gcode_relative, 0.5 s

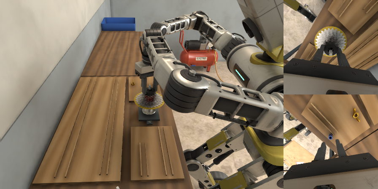R 381 -302 96, 0 0 -100, 90 -43 0, 32. L 415 -67 134, 0 0 -100, 86 51 0, 41. Base. Camera 428 584 554, 2 -82 -57, -100 -4 1

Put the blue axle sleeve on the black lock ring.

T2 G91 G1 X0.0 Y-0.1 Z-0.5 A0.0 B0.2 C3.8 S55.8
